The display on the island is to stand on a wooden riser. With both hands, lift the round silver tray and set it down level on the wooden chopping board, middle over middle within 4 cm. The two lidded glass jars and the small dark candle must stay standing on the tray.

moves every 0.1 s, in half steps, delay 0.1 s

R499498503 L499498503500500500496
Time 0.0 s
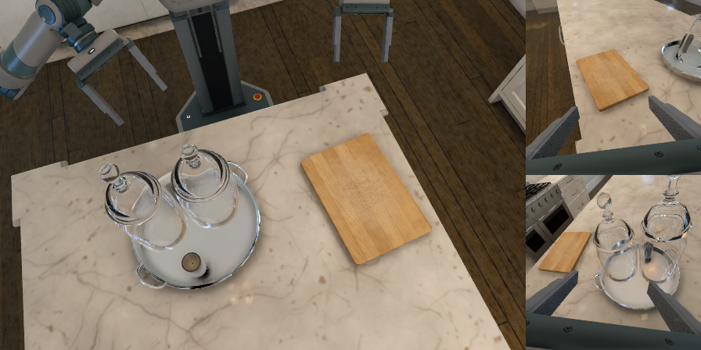C565 R418689384556564448419530450128e314699420 L560713435497563422401490496128e587722550

R496504500500498500500 L493500494
R492512497499496503500 L486506482499502503484
R485530489498490505500 L468516455498502505500
R476548479498482510500 L449528424497504508487
R469564472498476512500 L433534400498506510500
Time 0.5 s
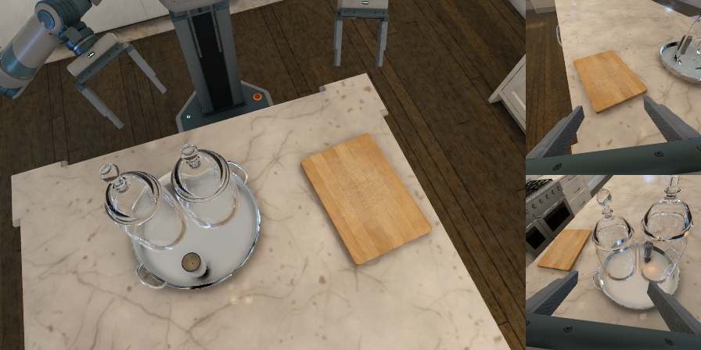C565 R416693383557566450421527446128e311701424 L556716428495562422401488497097e586725543

R465570467497474514500 L426538388498506512488
R464572470497472514500 L422538385496506512500
R464572470497474514500 L423540387496506512488
R464572471497474514500 L423540387496506512500
R466572471496474512497 L423540387496506512489
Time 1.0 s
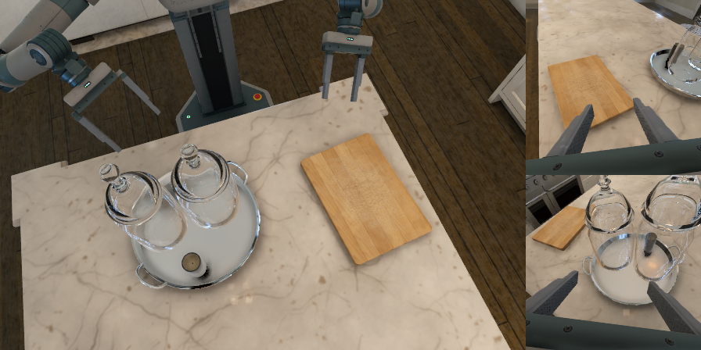C565 R409709375558571460431518430128e303704433 L541724404486560421402479502073e577736518

R466572471496474512500 L425540386496506510500
R464574470497474514500 L425540386496506510490
R464574470497474514500 L426540388496506510500
R466572469497474514500 L426540388496506512491
R466572469497476514500 L428540387496506512500
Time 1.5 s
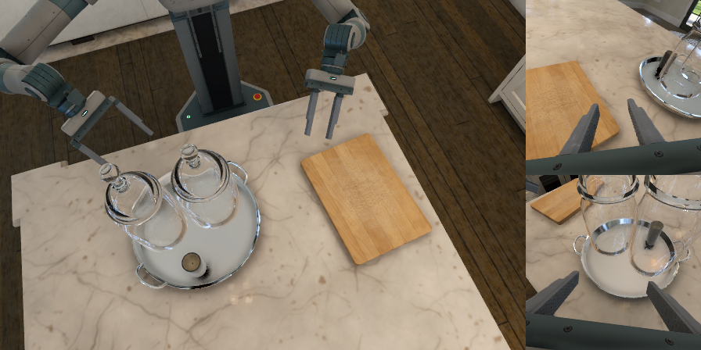C565 R401725368558576471444511418125e301706437 L525733379477557421404471507043e562744498

R466572469497476514500 L428540387496506512493
R464572470497476514500 L428540387496504510500
R464572470496476512500 L426542388496504510495
R466572471496476512500 L428540387496504510500
R466572469496476512500 L428540387496504512500
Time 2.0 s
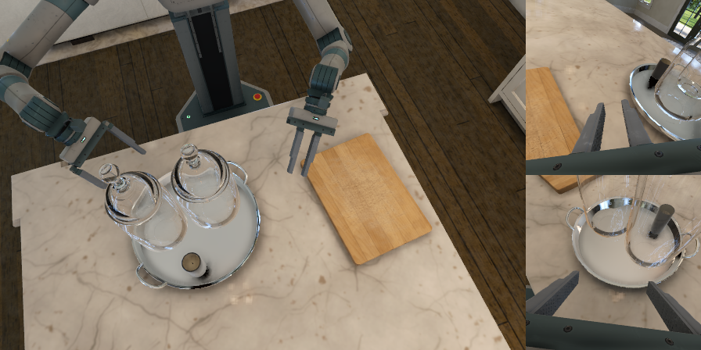C565 R394741361555581479460505409125e302710436 L509742355469554421407464511031e547746481

R466568471496478512500 L432538394496504510500
R470562474498482512500 L439536404496504510500
R477550481498486510500 L452528425
R484534487499490507500 L467518446498502505500
R491518493 L481510471
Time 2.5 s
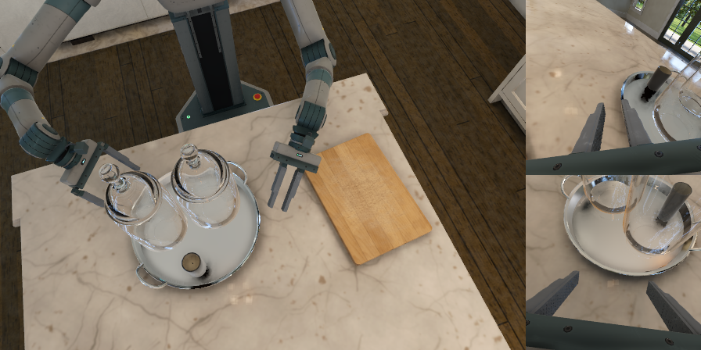C565 R388754355552584486472501404125e306713434 L497749335464550422410458515031e534743468

L493504488
hold
hold
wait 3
R502494506 L504496505
hold
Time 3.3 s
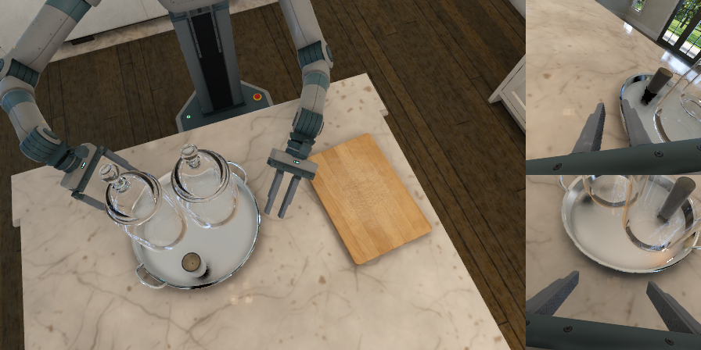C565 R387755355551585486473500404125e306713434 L496750333463550421411458515031e532743467

hold
L502496504
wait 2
R504502498 L495500498
R504508494 L488506492
R508522484 L473514481
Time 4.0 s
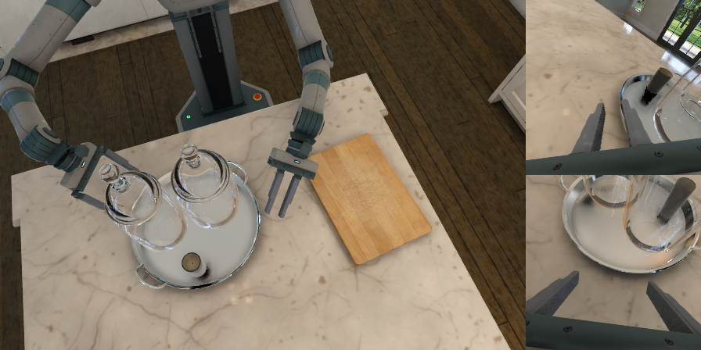C565 R387754355551585486473500404125e306713434 L496750333463550421411458515031e532742467

R510532476498500501500 L462524470
R514540471 L453530465498498501500
R516540470 L452536463
R516538472 L459540469
R515534474 L467542477
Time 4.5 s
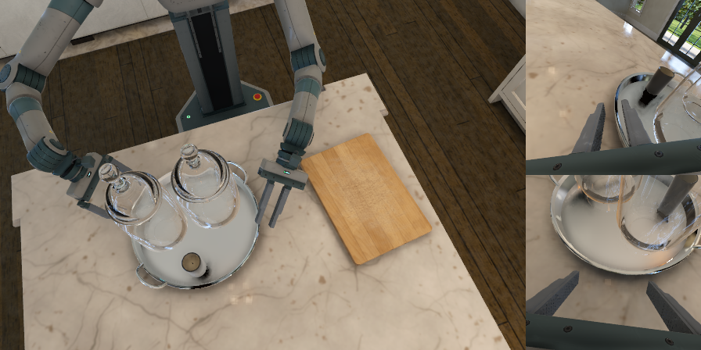C565 R390762349551585486473500404125e312717431 L487756326463549421411458515031e523742462

R518528480 L474538485500500500500
R520518485 L481532491
R518510491 L487522495
R513502495 L490514498
R508500499
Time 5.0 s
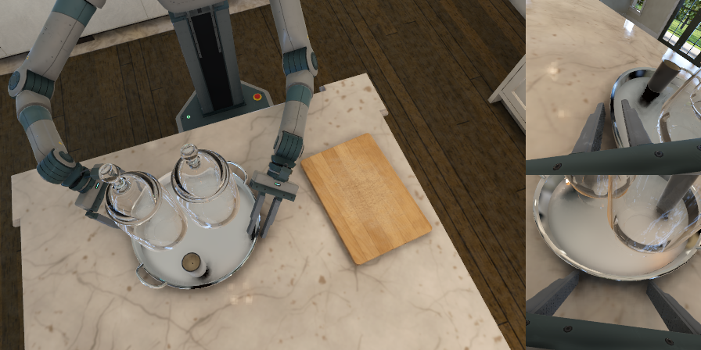C565 R393767345551585486473500404125e316720429 L482763323463549421411457515031e519741460

R504498500
hold
L502498504500500500469
hold
hold
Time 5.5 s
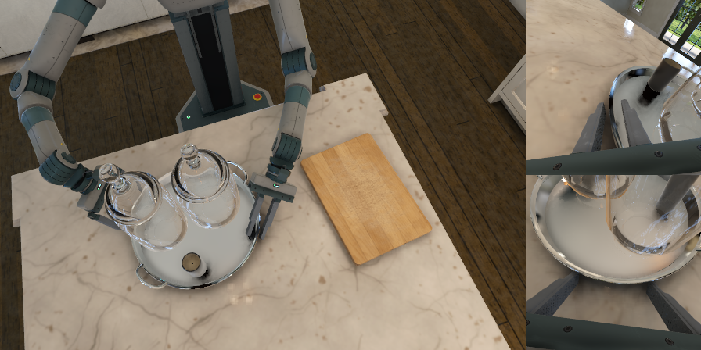C565 R394768344551585485473500404125e317720428 L482765322463549421411458515009e519741460

hold
R502496504
R510496502500498500500 L493496503500500500500
R520494501499498498500 L484496504500502500500
R526492500498496496500 L474494506501504502500
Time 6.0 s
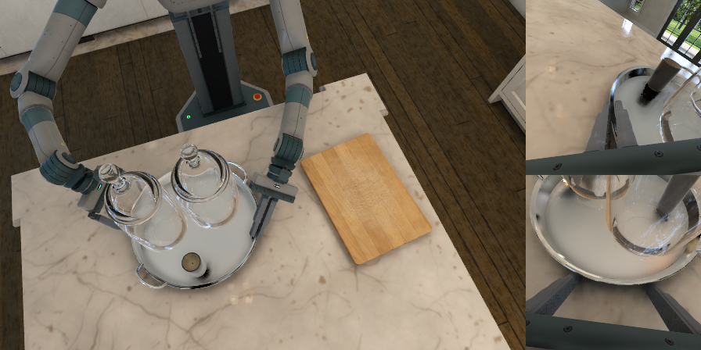C565 R395768344551585486474500404125e318720427 L482765322462549421411457516009e519741460

R527490502498496494500 L463492509500506504500
R530484500496496491500 L456484509500508504500
R535476501494496490500 L450476510498510505500e477498492
R537466500493496488500 L448468511495510504500e477498492
R537458500 L447458509493508505500
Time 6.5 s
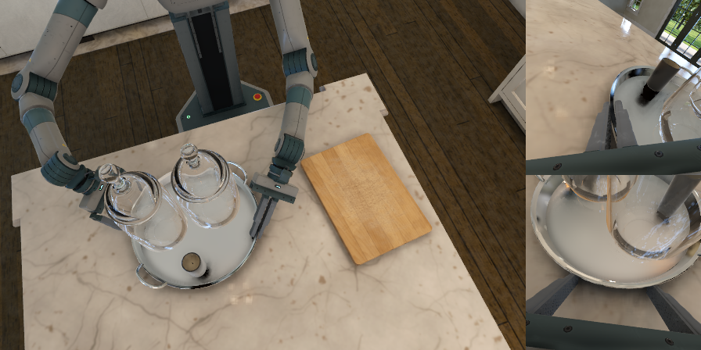C565 R395768344551585486474500403126e317720428 L482765322461548422412456517009e519742460

R537446500492496486500 L447446509
R539438501 L449434508
R542430502 L453428511
R545426503 L455428512
R545432503 L455436512
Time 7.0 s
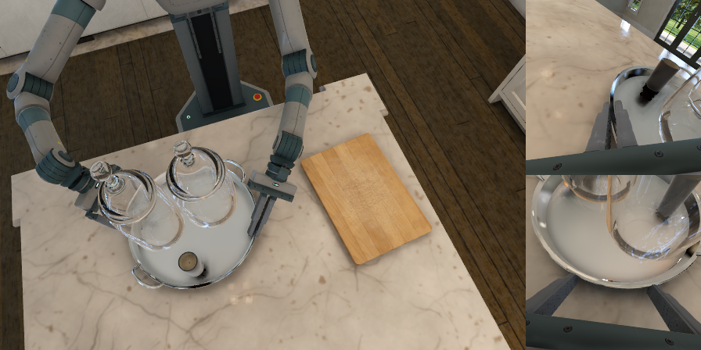C565 R394762344552585486474500403127e316718427 L481759322461549422411457517009e519741460

R541440500 L454444510
R540450498 L451454507
hold
L452466509
R542464502
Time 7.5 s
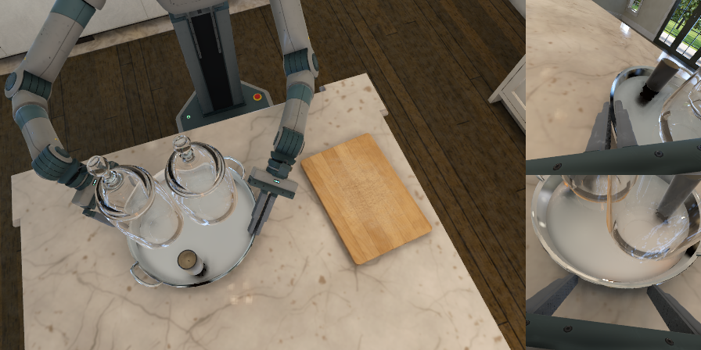C565 R395759344551585486474500403127e316716427 L481756322461548422412457517009e520740459

R542464502
hold
R544464501 L455468512
R548464502 L460466512
R560460503 L471464514
R571456505 L485460517494506507500
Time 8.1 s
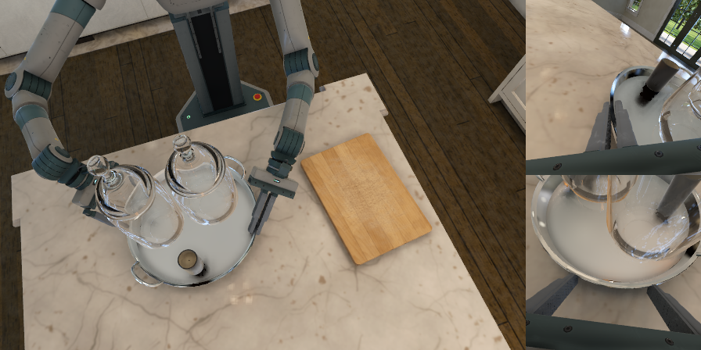C565 R395759344552585486474500403127e316716427 L481756323461548422411457517009e520740460

R589452506493494488500 L503456523
R604448507492492486500 L521454526493504505500
R622448508492490486500 L541454531493502505500
R638448510492490486500 L557456533493502505500
R651452514492490486500 L569460536494500507500
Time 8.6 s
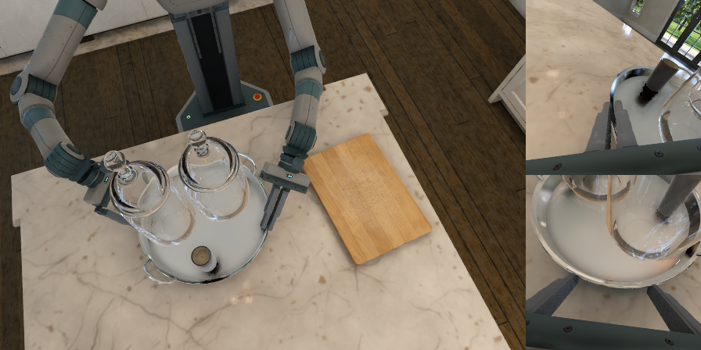C565 R407757345552585487477500403127e324717421 L494753326463548421411457515009e530741464

R658456515492490486500 L576464538494500507500
R659458514492488486500e604524457 L578468537493500505500
R659460514494488485500e606520458 L578470537495500504500
R658462515494488485500e610518461 L577470535495500504500
R658462517494488485500 L576472533495500504500
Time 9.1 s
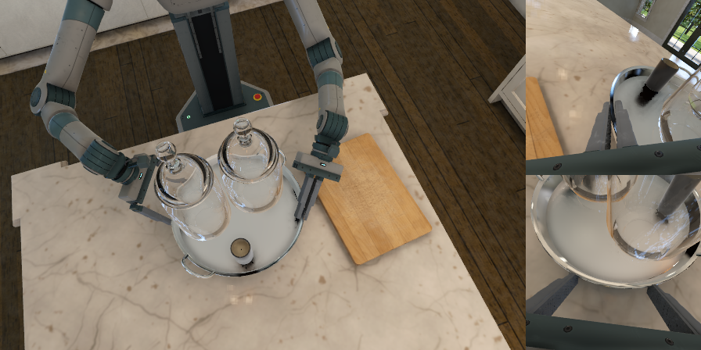C565 R432755347552585490482500402127e341720414 L519752332467548419411457511009e543741472

R658462517494488485500 L576472533493500505500
R659460519494488485500 L576472533493500505500e534490519
R660460521494488485500 L578472533493500505500e530490516
R660460521493488483500 L578472533493498505500
R660460521493488483500 L578472531
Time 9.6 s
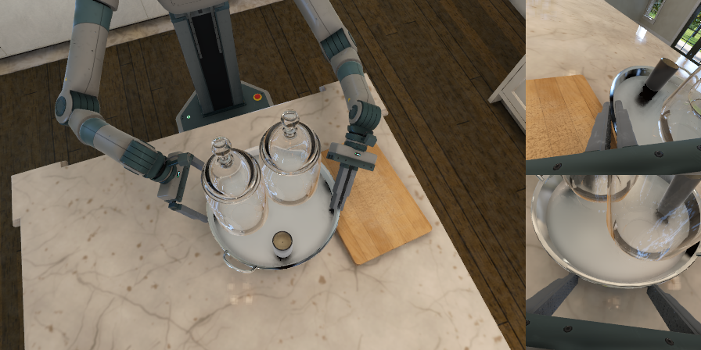C565 R456755349552585493487500401127e360721408 L545752339471548417410457506009e554739479

R658460521494488485500 L578472531495498504500
R659458523494488485500 L577470529495498504500
R659458523494488485500 L577472529495498504500
R659458523493488483500 L577472529
R660458525493488483500 L576470527493500503500
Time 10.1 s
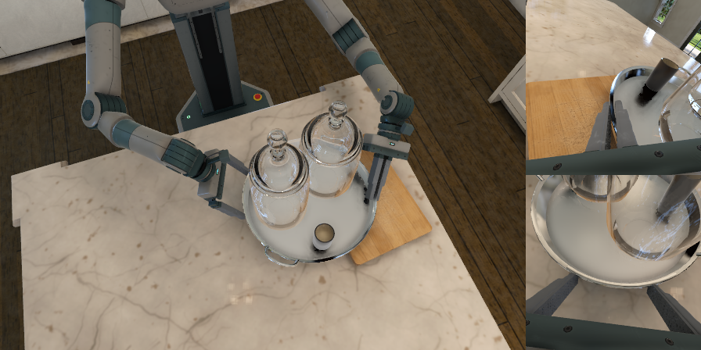C565 R479756351552585496492500400127e377719405 L568753345475548416410456502009e561735484

R656456527493488483500 L573470526493500503500e514474492
R651458526 L568472524495498504500e510474487
R643458526493490483500 L561474522
R634462525493490483500 L551476518494500502500
R622466523493490483500 L538480514
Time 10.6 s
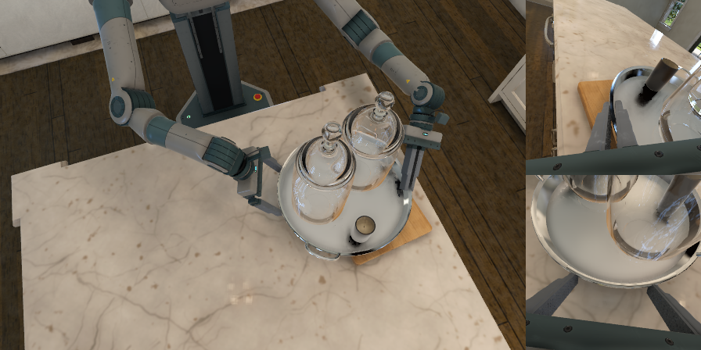C565 R506756354553585499497500400127e403712405 L595753352479548415410456497009e569728486

R609472524 L526486511494502502500
R594476524493492483500 L509492507
R576480523 L493496503
R560480521 L478496498495504504500
R549476519496494484500 L465492495
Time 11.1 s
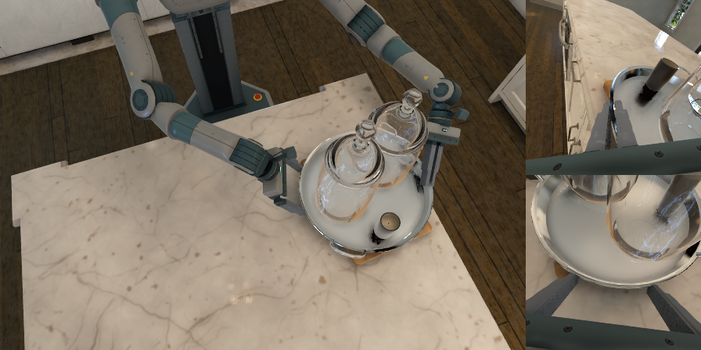C565 R519760355553585500500500400127e414710408 L608757356482548414410457495009e570725486

R542474517 L458490492
R538474519497496486500 L456490492
R534482519497496488500 L458496493499506503500
R528490516498498490500 L463500494501506502500
R521498513500498494500 L470502495502504499500
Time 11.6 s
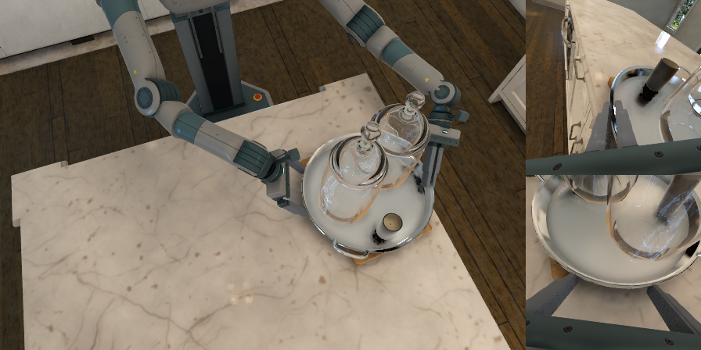C565 R520761354553585500500500400127e416710408 L609759356482548414411456494009e570725485

R513502510500500496500 L480502498502500499500
R503506507499502498500 L489500500501498497521
R491508504499502498500 L496498502501498497500
R486506502 L506494504500496496500
R484502498500500500500
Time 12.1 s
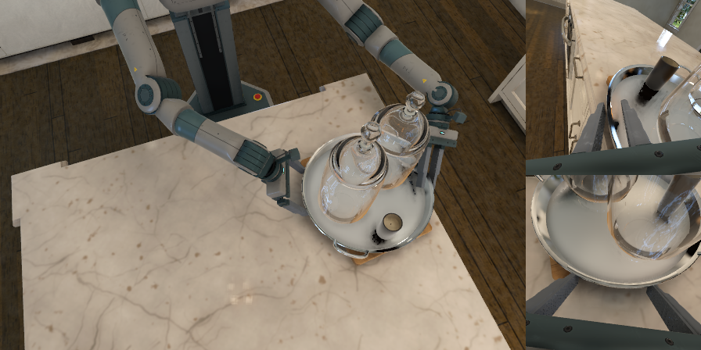C565 R519762355553585500500500400125e417709409 L607760355483549414410457493030e569725484

R491498499500500500500 L503492503
hold
R497496503 L496494502
hold
hold
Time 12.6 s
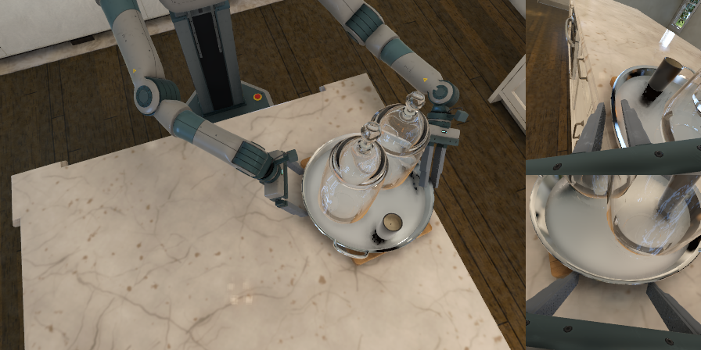C565 R518763354553585499499500400125e416710409 L609759356485549414410458491030e570725484

L497494503
hold
R496496502 L497494503
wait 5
R494496502e509500505 L493494503
R493494503e509502505 L493492503
hold
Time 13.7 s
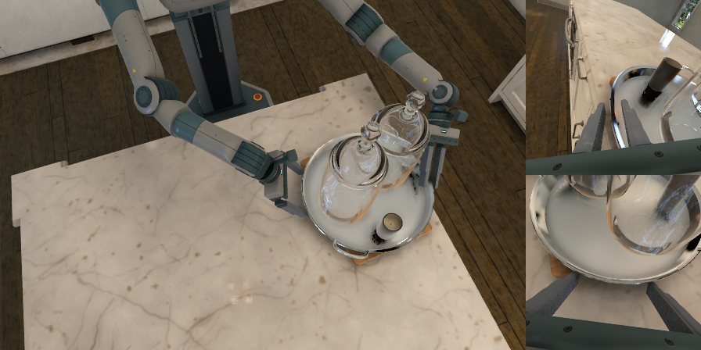C565 R518763354553585499499500400125e416710409 L609759356485549414410458492030e570725484

hold
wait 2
R490494502 L498490505
R482488503 L502480510
R468478507 L509466518
R458464513 L518452527
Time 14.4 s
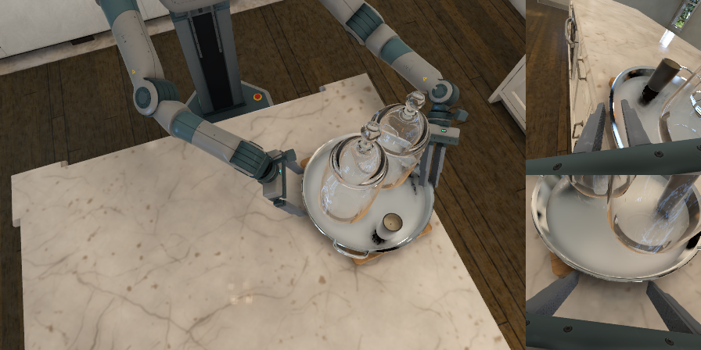C565 R517762354553585499499500400125e414711409 L609758356485549414410458491030e570725485

R444448521 L536444539
R433436532 L554440551500500500515
R427430539 L563440563e530472520
R426428546 L562442572498500501539
R426430550 L545438579
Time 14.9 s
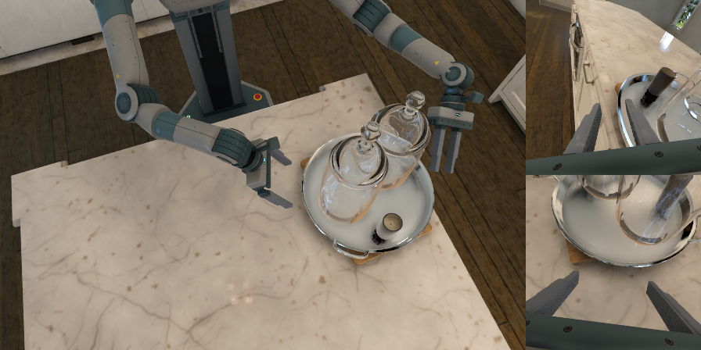C565 R504750360553585498499499400125e396714405 L619746366485549414410458491059e577721493

R426432552502500499503 L530434583500500500540
R432436550 L514434581500500500533
R438444545 L504440572500500500515
R454458534503498501500 L497454555
R467472524 L496468538
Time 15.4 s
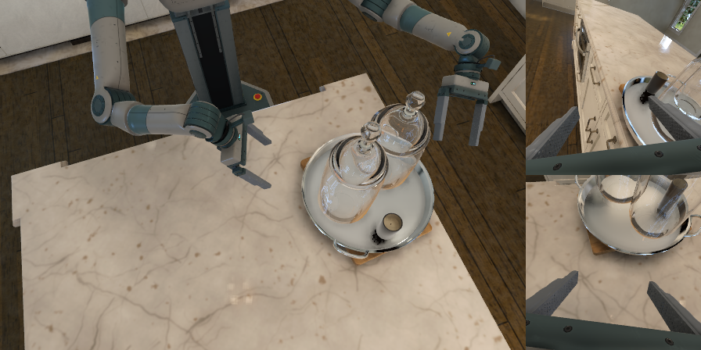C565 R490737369553585498498499400128e382714403 L624734382486549414410458491128e584720508

R481484512
hold
hold
hold
hold
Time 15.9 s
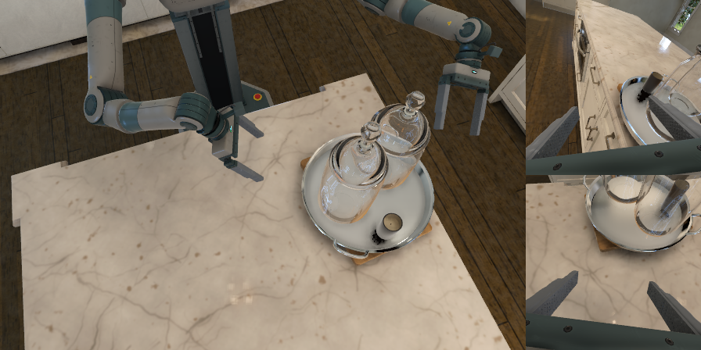C565 R487735371553585499499500400128e380713403 L624732385485549414410457491128e585720510

hold
hold
hold
L496496502
hold
